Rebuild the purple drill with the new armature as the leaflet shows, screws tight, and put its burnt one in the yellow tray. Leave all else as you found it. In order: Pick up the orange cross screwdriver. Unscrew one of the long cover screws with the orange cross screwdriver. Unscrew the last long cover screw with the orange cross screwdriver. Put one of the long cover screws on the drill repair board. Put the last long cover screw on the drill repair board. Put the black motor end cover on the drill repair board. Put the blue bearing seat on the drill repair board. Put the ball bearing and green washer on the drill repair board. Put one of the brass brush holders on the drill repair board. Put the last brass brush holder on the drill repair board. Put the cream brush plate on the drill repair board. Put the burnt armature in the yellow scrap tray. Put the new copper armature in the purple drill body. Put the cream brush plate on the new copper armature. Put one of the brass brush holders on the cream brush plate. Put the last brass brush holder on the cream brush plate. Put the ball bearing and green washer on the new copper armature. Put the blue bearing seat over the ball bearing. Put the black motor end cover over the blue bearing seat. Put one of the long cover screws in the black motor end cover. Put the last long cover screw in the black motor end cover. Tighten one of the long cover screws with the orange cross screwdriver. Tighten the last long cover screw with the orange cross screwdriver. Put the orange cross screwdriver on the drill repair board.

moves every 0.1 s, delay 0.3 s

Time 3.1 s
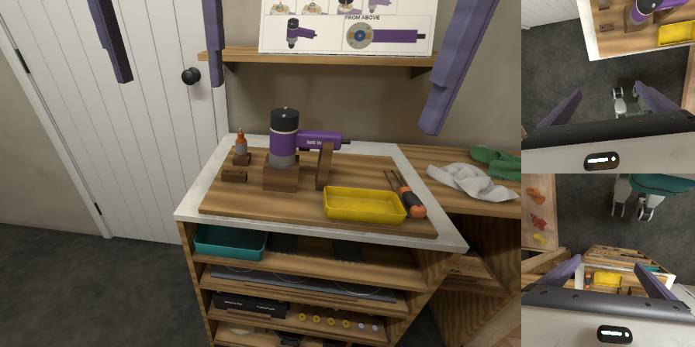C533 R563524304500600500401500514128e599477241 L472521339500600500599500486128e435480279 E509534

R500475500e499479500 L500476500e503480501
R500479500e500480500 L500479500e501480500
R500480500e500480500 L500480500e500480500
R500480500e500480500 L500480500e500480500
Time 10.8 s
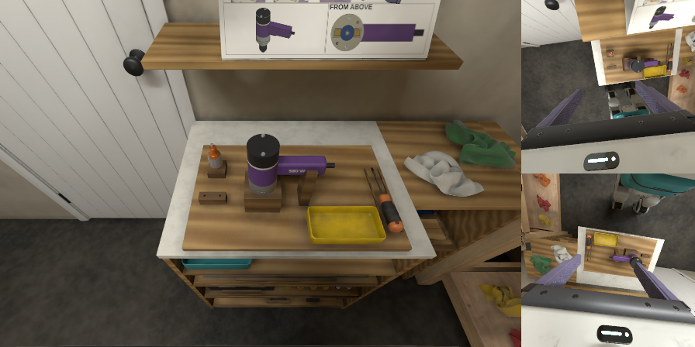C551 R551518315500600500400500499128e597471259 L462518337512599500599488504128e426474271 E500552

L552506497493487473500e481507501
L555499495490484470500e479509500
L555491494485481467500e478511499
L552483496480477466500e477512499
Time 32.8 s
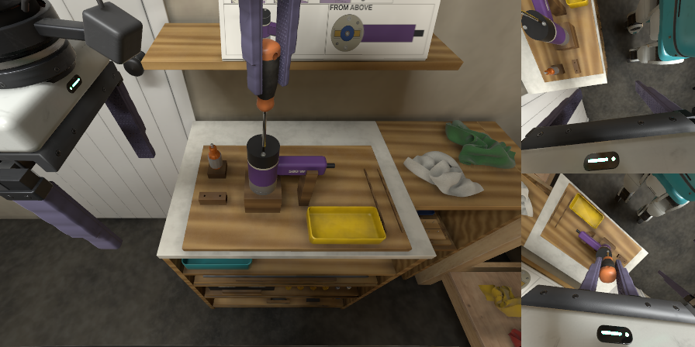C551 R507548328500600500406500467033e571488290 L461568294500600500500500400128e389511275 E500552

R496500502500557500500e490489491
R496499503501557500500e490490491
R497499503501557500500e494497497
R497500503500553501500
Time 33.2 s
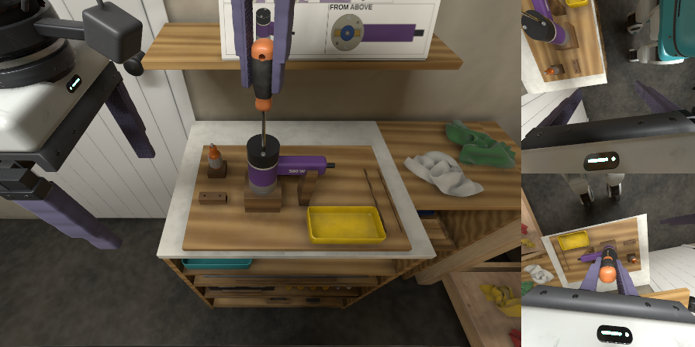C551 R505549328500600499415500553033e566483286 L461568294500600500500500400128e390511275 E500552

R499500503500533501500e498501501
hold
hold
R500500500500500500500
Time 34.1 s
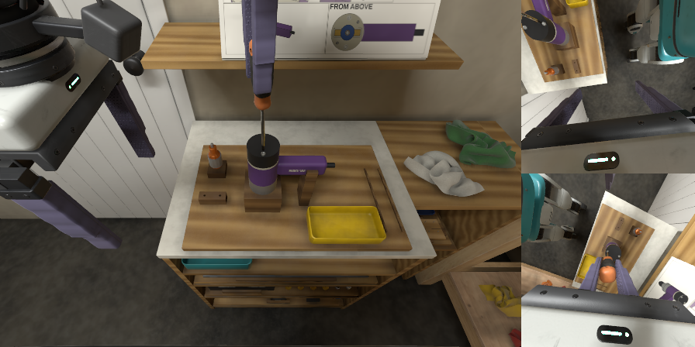C551 R504548330500600500473500596033e564483285 L461568294500600500500500400128e389511275 E500552

R502503497500454500500
R504501497500445500500e511509508
R504501498500443500500e510508507
R505501499500442500500e509510508
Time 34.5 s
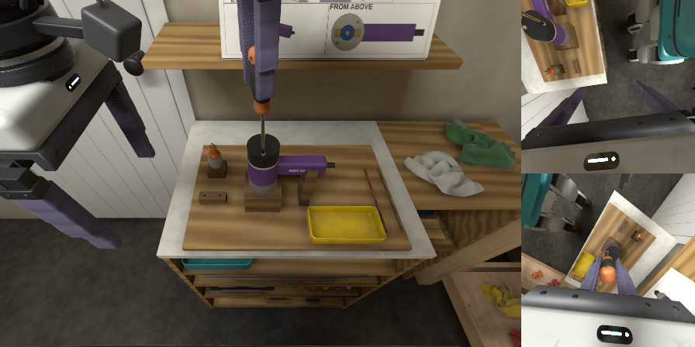C551 R504550329500600500440500580033e567485288 L461568294500600500500500400128e390511275 E500552

R505501500500442500500e508512508
R505501501500443500500e507512508
R504501502500443500500e506512507
R504501503500443500500e505512507
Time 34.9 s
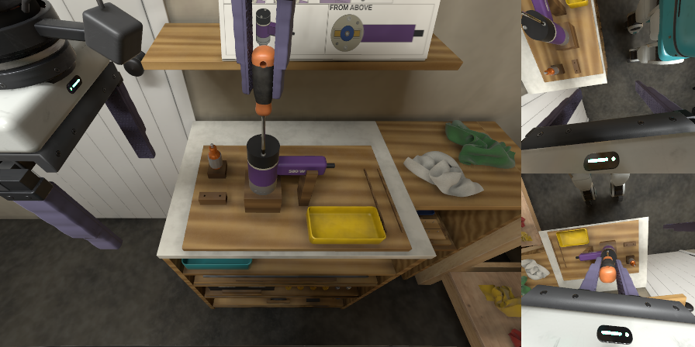C551 R506550328500600500400500504033e571490291 L461568294500600500500500400128e389511275 E500552

R503501503501443500500e504512507
R503501504501442500500
R502501505500442500500e501511506
R501501505500443500500e499509506
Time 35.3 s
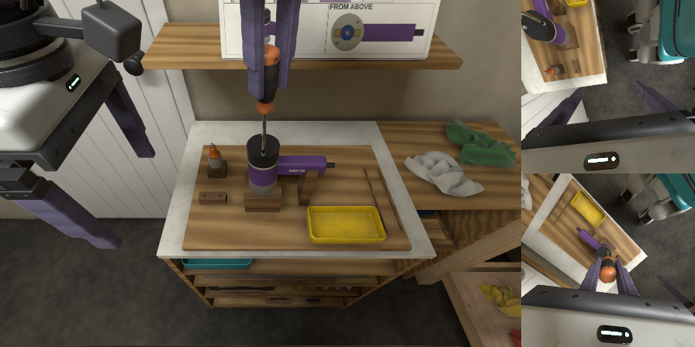C551 R508550329500600500434500425033e573495294 L461568294500600500500500400128e389511275 E500552

R500501505501443500500e498509506
R499501505501443500500e497509505
R498501505500443500500e496509505
R497501504501442500500e495508505
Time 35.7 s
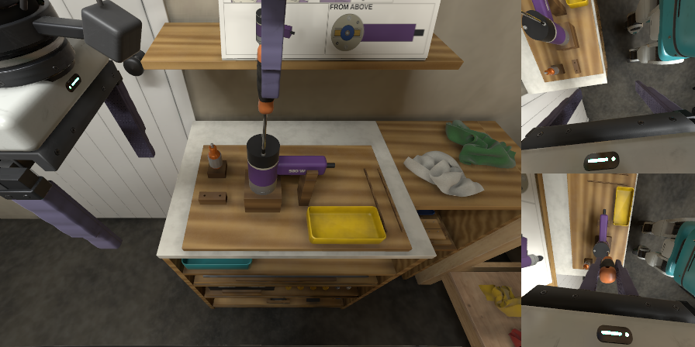C551 R508550331500600500517500401033e573500297 L461568294500600500500500400128e390511275 E500552

R496501503501442500500e495507504
R496501502501443500500e494507504
R495501501500443500500e495500500
R495501500500443500500e496497499
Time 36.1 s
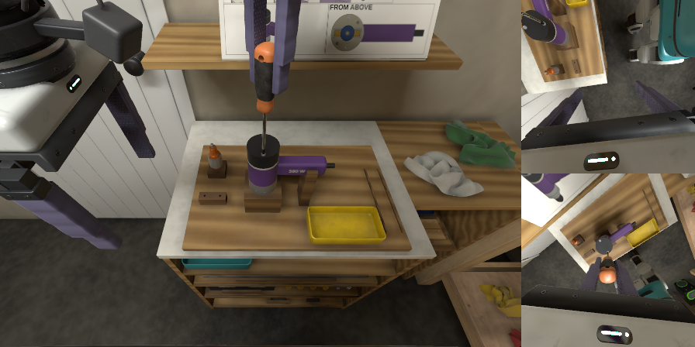C551 R507550332500600500587500451033e571503299 L461568294500600500500500400128e389511275 E500552

R496500499501446500500e496502502
R498496500500467500500e496502501
R500493501500493500500e497496498
R502493500501523500500e501493497
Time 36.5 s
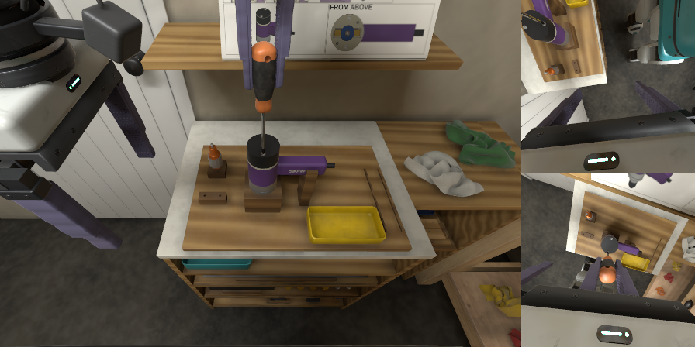C551 R505550332500600500594500534033e569504299 L461568294500600500500500400128e390511275 E500552

R503497500500547500500e503493497
R504499500500556500500
R505500500500557500500
R504500498500557500500e505492495
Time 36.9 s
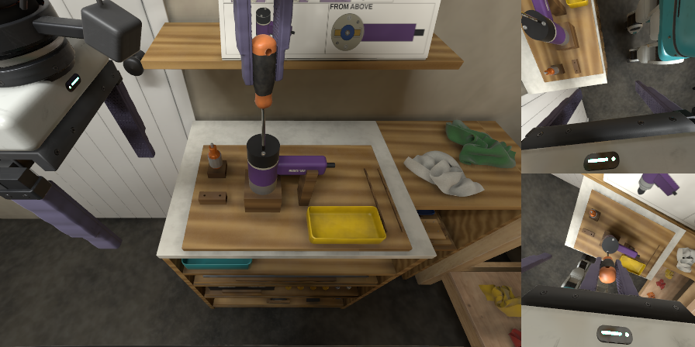C551 R506548332500600500600500507033e569502298 L461568294500600500500500400128e389511275 E500552

R504500497500557500500e505489494
R503499496500557500500e504490494
R502499496500557500500e503490494
R501500496499557500500e502490494
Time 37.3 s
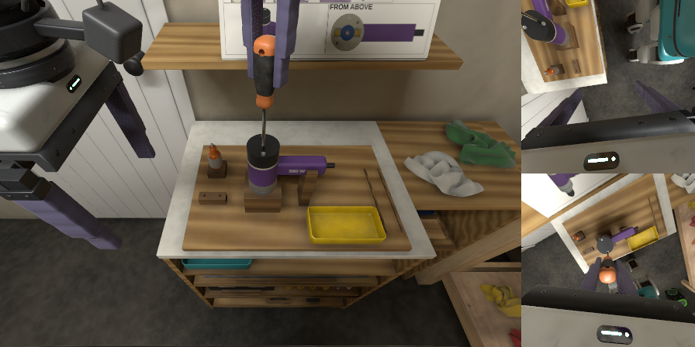C551 R507548332500600500569500427033e571499296 L461568294500600500500500400128e389511275 E500552

R501500495499557500500e502489493
R499500495500558500500e501489492
R498499496500558500500e499489492
R497499496500557500500e497489492
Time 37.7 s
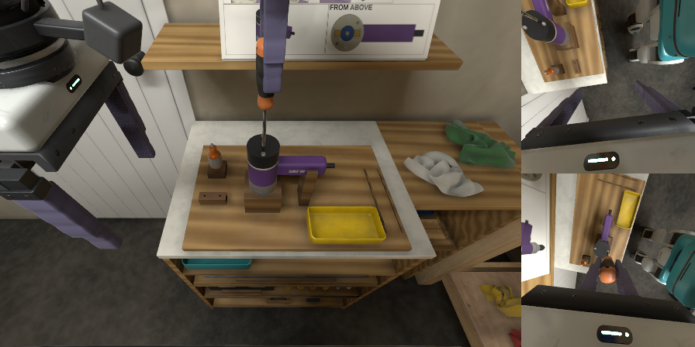C551 R508548330500600500487500401033e572494293 L461568294500600500500500400128e389511275 E500552

R497500497500557500500
R496500498500557500500
R495499499500557500500
R495500499500557501500e493490493
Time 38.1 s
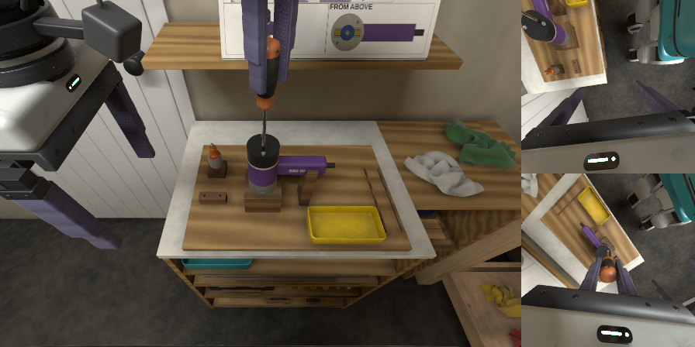C551 R507548328500600500415500448033e571489290 L461568294500600500500500400128e389511275 E500552

R496500500500557501500e492488491
R496499501500558500500e490489491
R496499503500558500500e489490492
R497500504501557500500e492494495
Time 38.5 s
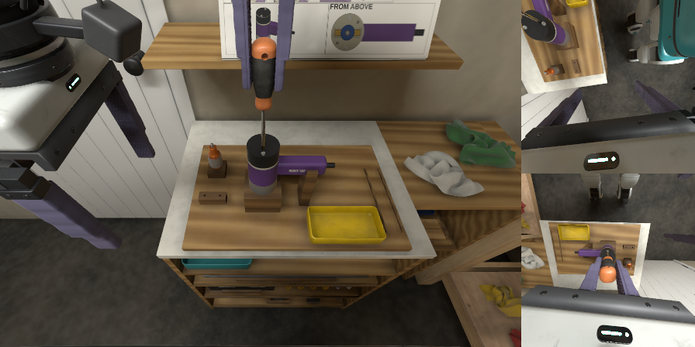C551 R505548328500600500406500533033e568485287 L461568294500600500500500400128e389511275 E500552

R498500503501553500500e497501501
R499500502500533501500
hold
R500499501500501500500
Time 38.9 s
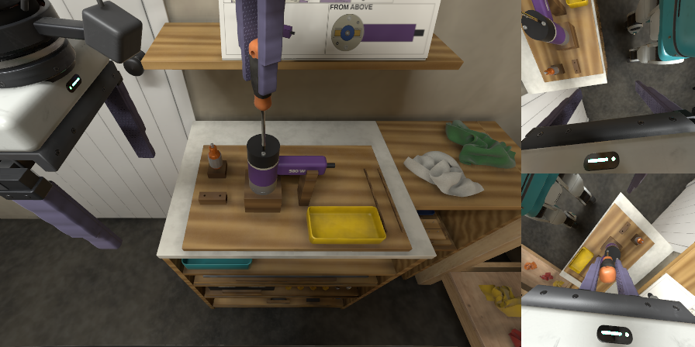C551 R504548329500600500464500593033e564483285 L461568294500600500500500400128e390511275 E500552

hold
R500500500
R500501499
R500505500500501500500
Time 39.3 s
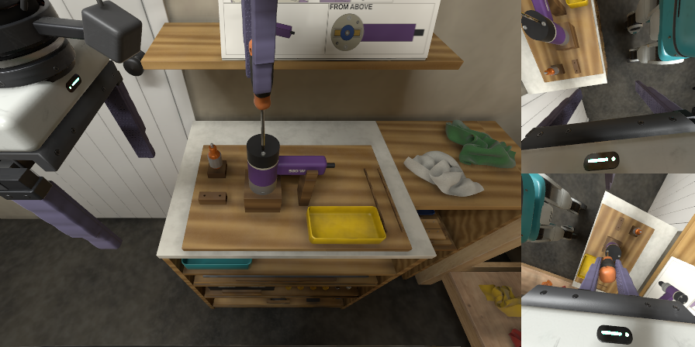C551 R503548330500600500473500596033e564483285 L461568294500600500500500400128e389511275 E500552

R500508500500497500500
R501506498500475500500
R502503497500453500500e509508507
R503502497500444500500
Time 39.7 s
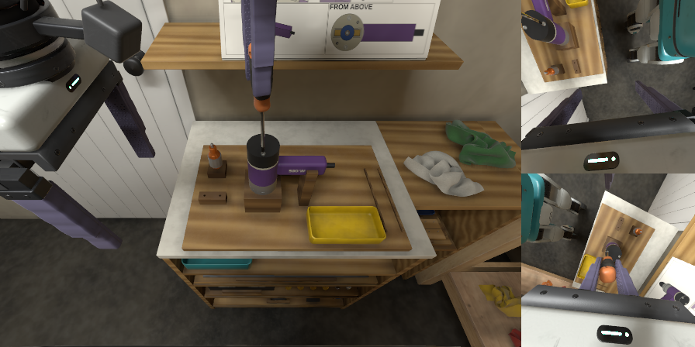C551 R503550329500600500471500596033e565483286 L461568294500600500500500400128e389511275 E500552

R504502498500443500500
R505502499500442500500e509511508
R505502500500442500500e508509506
R505502501500442500500e507511507
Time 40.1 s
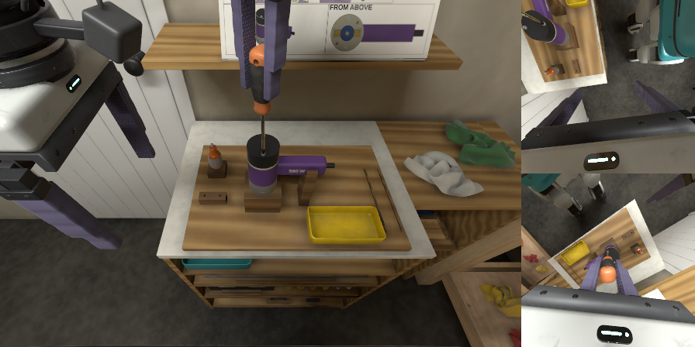C551 R505550328500600500412500547033e569488290 L461568294500600500500500400128e389511275 E500552

R504501502500442500500e506512508
R504501503500443500500e505512508
R504501503501443500500e504512507
R503501504501442500500e503512506
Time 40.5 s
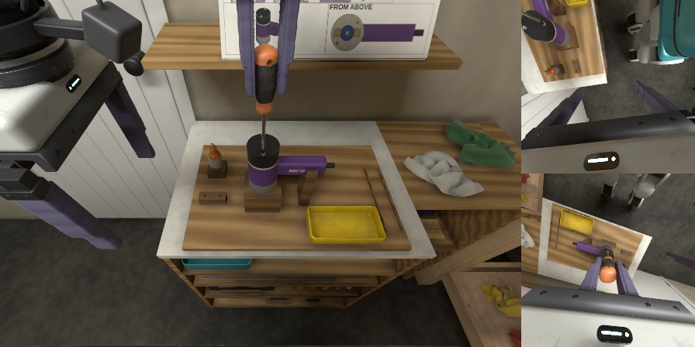C551 R507550328500600500408500461033e572493293 L461568294500600500500500400128e389511275 E500552

R502501505500442500500e501511506
R501501505500442500500e500510506
R500501505501442500500e499510506
R499501504501443500500e498510505
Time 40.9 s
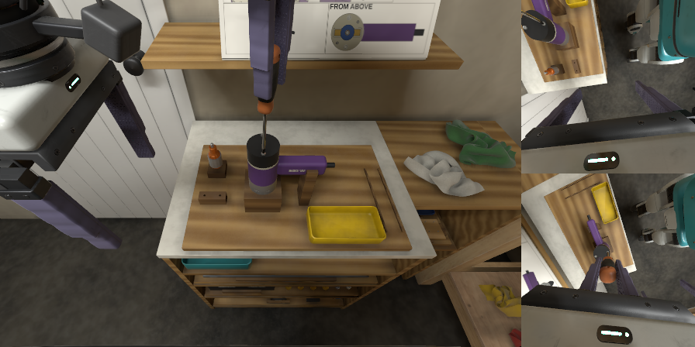C551 R508550330500600499472499404033e573497295 L461568294500600500500500400128e389511275 E500552

R498501505500443500500e496509505
R497501504500443500500e495509505
R496501503500443500500e495508504
R496501502501442500500e496506503
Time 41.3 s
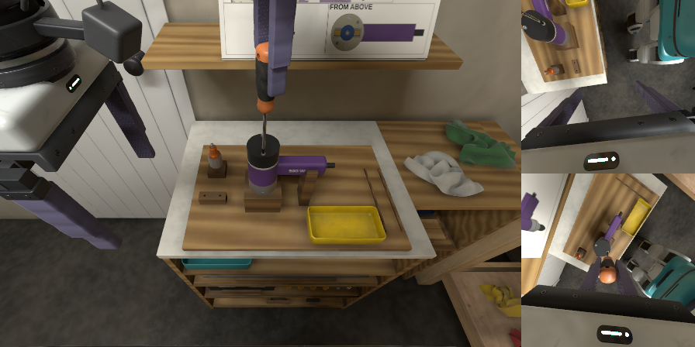C551 R508550332500600500557500418033e572502298 L461568294500600500500500400128e389511275 E500552

R496501501500442500500e496500500
R496501500500443500500e496498499
R496500499500447500500e496502501
R497497500500467500500e496501501
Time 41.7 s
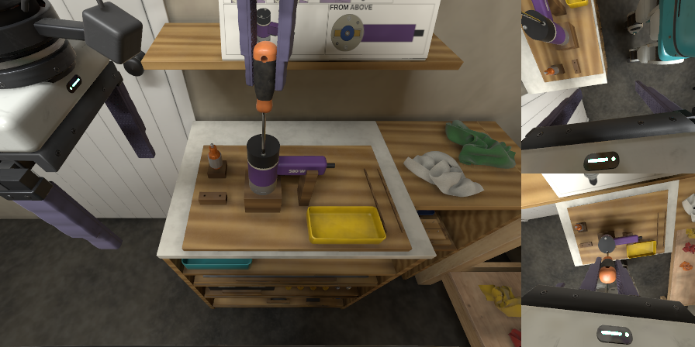C551 R506550333500600500600500493033e570504299 L461568294500600500500500400128e389511275 E500552

R500493500500493500500
R502493500500523500500
R504497501500546500500
R505500501500556500500e505492496
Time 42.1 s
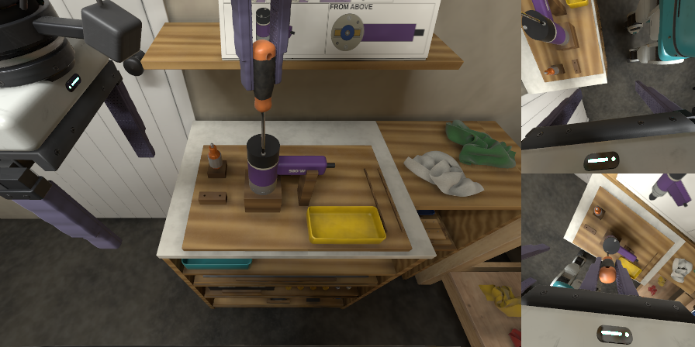C551 R505549332500600500591500541033e568503299 L461568294500600500500500400128e389511275 E500552

R504500499500557500500e505490495
R504499498500557500500e505491495
R504500497500557500500e505491495
R503500496500557500500e504491495
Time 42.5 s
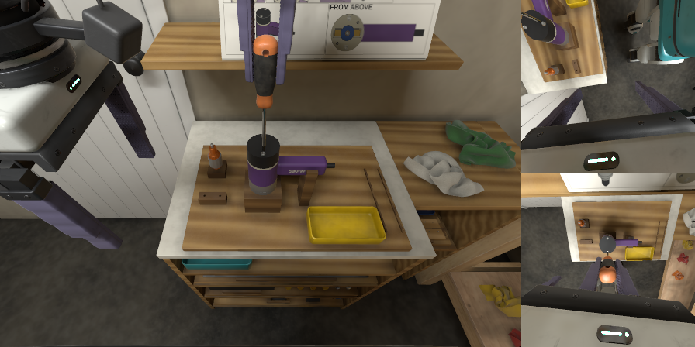C551 R507548332500600500593500464033e570501297 L461568294500600500500500400128e389511275 E500552

R502499496500557500500e503491495
R501499496500557500500e502490494
R501500495500557500500e501489493
R499500495499558500500e500489493
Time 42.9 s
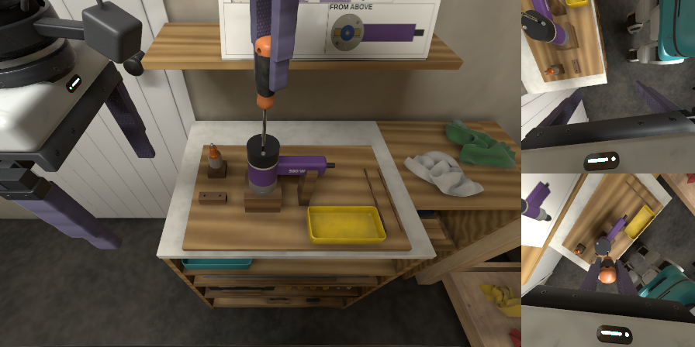C551 R508548331500600500531500405033e572497295 L461568294500600500500500400128e389511275 E500552

R498499495499558500500e498489493
R497499496500557500500e497489492
R497500497500557500500
R496500498500557500500
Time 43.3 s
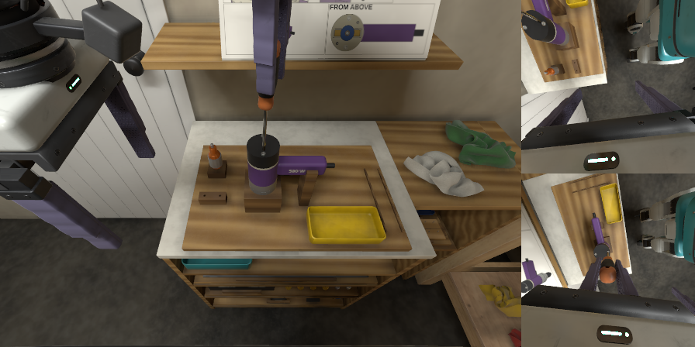C551 R508548329500600500445500416033e572492292 L461568294500600500500500400128e389511275 E500552

R496500499500557500500
R495500500500558500500e492489492
R495499500500558500500e491488491
R495499501501557501500e492489491
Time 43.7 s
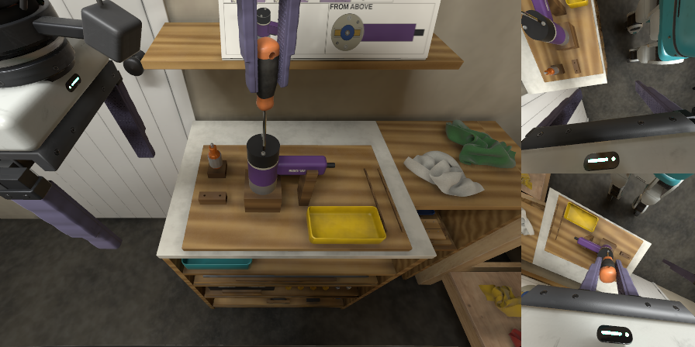C551 R506548328500600500401500489033e570488289 L461568294500600500500500400128e389511275 E500552

R496500502501557500500e491490491
R498500504500557500500e492494495
R498499504500553501500e496500501
R499500502500533501500e500502502
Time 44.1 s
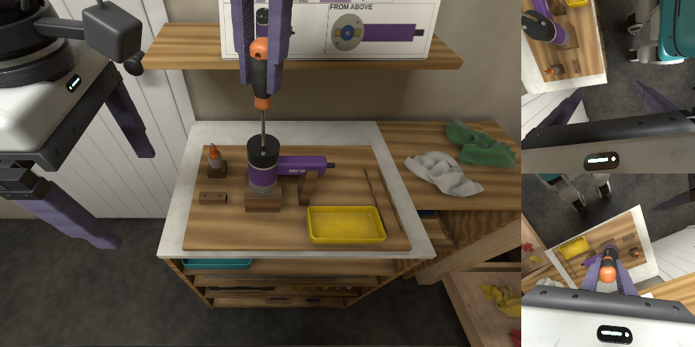C551 R504548328500600500429500571033e565483285 L461568294500600500500500400128e389511275 E500552

R500500501500511500500
hold
hold
R500504500
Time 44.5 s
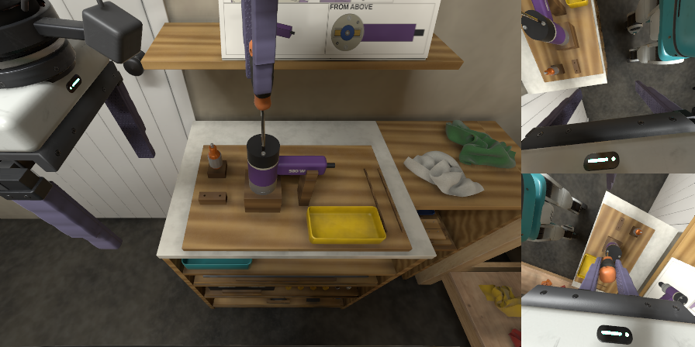C551 R504548330500600500473500596033e564483285 L461568294500600500500500400128e389511275 E500552

R500507499500496500500
R501505498500476500500
R502502497500454500500
R503501497500444500500e510510508
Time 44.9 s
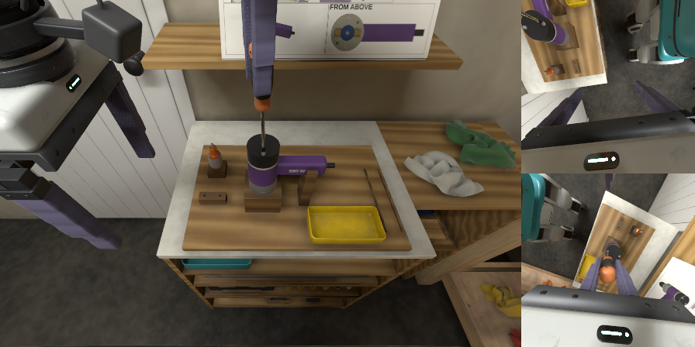C551 R503550329500600500471500596033e565483286 L461568294500600500500500400128e389511275 E500552

R504501498500443500500
R504501498500443500500
R505501499500443500500e508510507
R505501501500443500500e506509506
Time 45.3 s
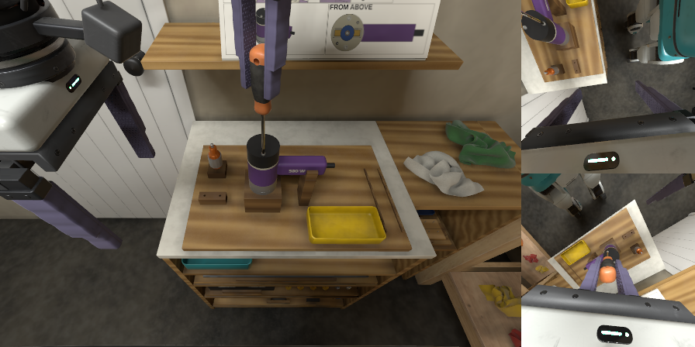C551 R505550328500600500411500546033e569488290 L461568294500600500500500400128e389511275 E500552

R504501502500442500500e506511507
R504501502500442499500e504512507
R503501503501443500500e504511506
R503501504500443500500
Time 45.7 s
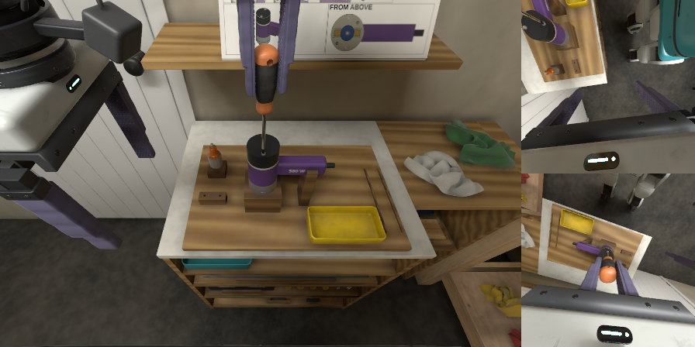C551 R507550328500600500408500460033e572493293 L461568294500600500500500400128e389511275 E500552

R502501505500443500500
R501501505500443500500e500509505
R500501505500442500500e499507504
R499501504501442500500e497509505
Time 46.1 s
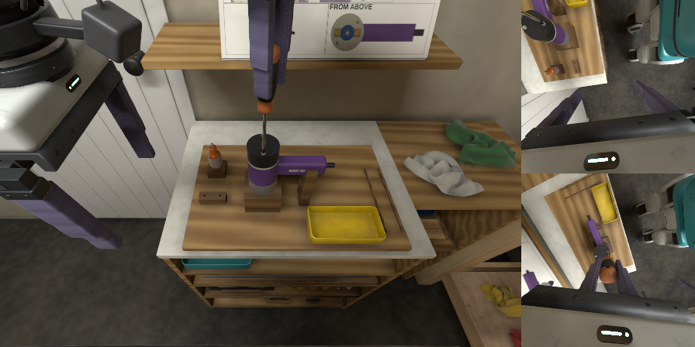C551 R508550330500600500472500404033e573498296 L461568294500600500500500400128e389511275 E500552

R498501504501443500500e496509505
R497501504500443500500e495508504
R496501503500443500500e494507504
R496501502500442500500e495503502
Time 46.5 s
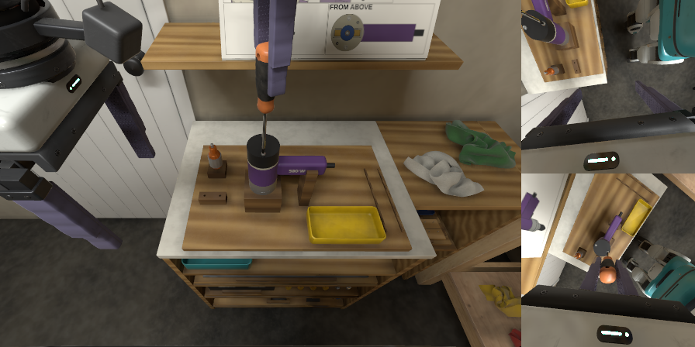C551 R508550331500600500557500418033e572502298 L461568294500600500500500400128e389511275 E500552

R496501501500442500500e496498500
R495501500500443500500e496500500
R495500499500447500500e495504502
R497496499500467500500
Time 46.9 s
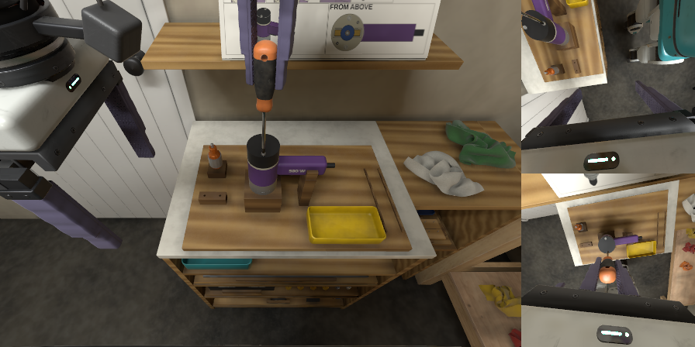C551 R506550333500600500600500493033e570503299 L461568294500600500500500400128e390511275 E500552

R500493500500493500500
R502493500500523500500e501485493
R503497501500546500500e503483491
R505499501500556500500
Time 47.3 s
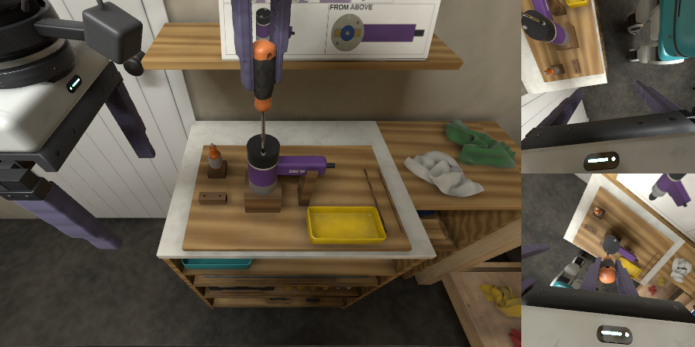C551 R505549332500600500591500541033e568504299 L461568294500600500500500400128e389511275 E500552

R505500499500557500500e506492495
R505500498500557500500e505489494
R504499497500557500500e504489494
R503499496500557500500e503490494
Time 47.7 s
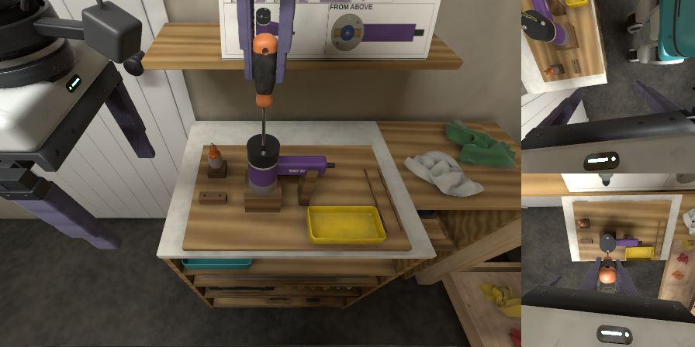C551 R507548332500600500593500464033e570498296 L461568294500600500500500400128e389511275 E500552

R502500496500557500500e502490493
R501500496500557500500e501489493
R500499495500558500500e500488493
R500499495500558500500e499488492
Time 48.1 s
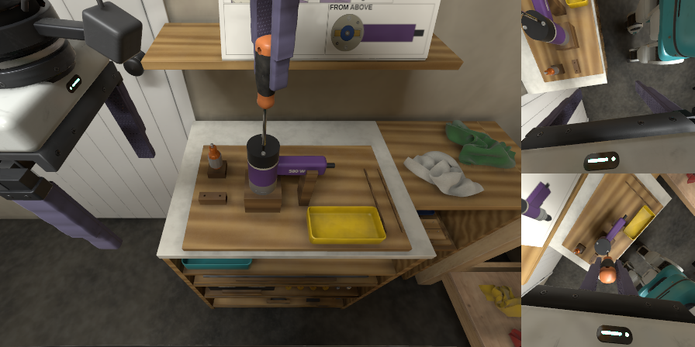C551 R508548331500600500531500405033e572493293 L461568294500600500500500400128e389511275 E500552

R499500495500557500500e498492494
R497500496499557500500e496493494
R496500497499557500500e494490493
R496499498500557500500e493488491
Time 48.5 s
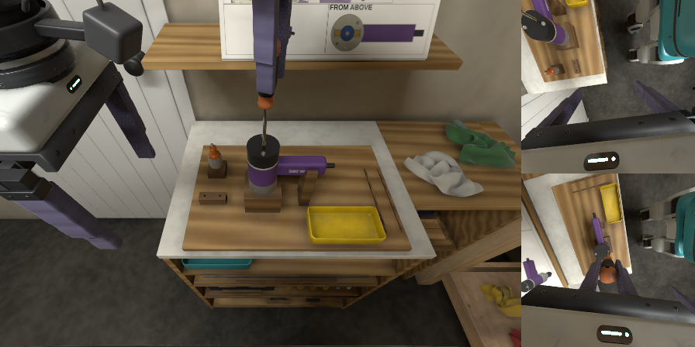C551 R508548329500600501446501416033e572489290 L461568294500600500500500400128e389511275 E500552

R495499498501557500500e492488490
R495500499500558500500e491489490
R496500501500558501500e492493494
R496500502500557500500e494498498
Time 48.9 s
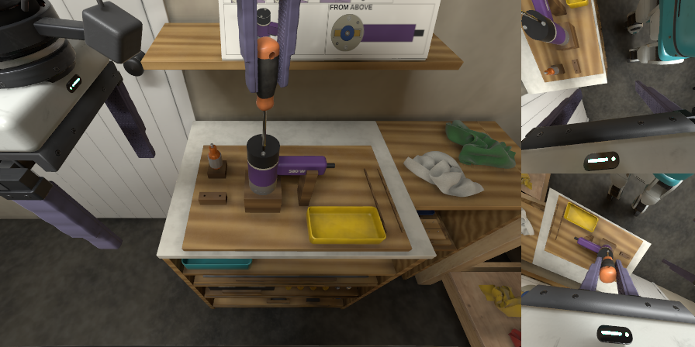C551 R506548328500600500401500489033e568484286 L461568294500600500500500400128e389511275 E500552

R496499503500557500500e495500501
R497500503501557500500e496501502
R498500503501553500500e498504503
R498500502500533501500
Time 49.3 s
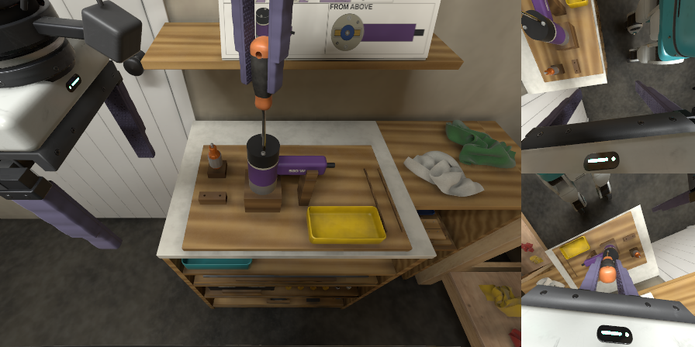C551 R504548328500600500429500571033e565482285 L461568294500600500500500400128e389511275 E500552

R499500501500511501500
hold
R501499500
R501500500500500499500
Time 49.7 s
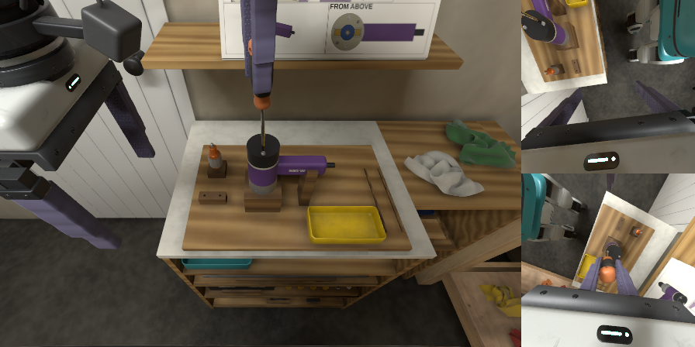C551 R503548329500600500473500596033e565483285 L461568294500600500500500400128e389511275 E500552

R500504501
R500507501500496500500
R501505498500476500500
R503502497500454500500
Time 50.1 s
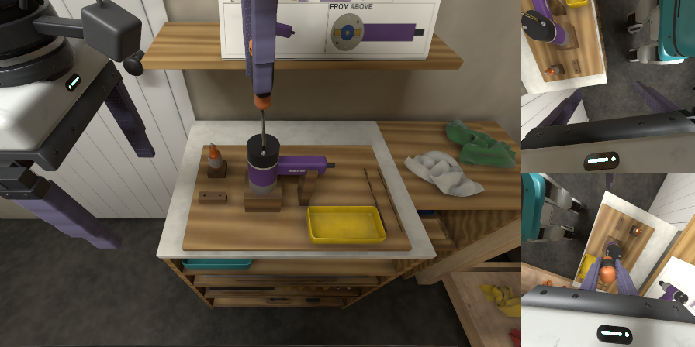C551 R504548329500600500473500596033e564483285 L461568294500600500500500400128e389511275 E500552

R504501497500444500500e510510508
R505501498500443499500e509509508
R504501499500443499500e508511508
R505501500500443499500e507511507
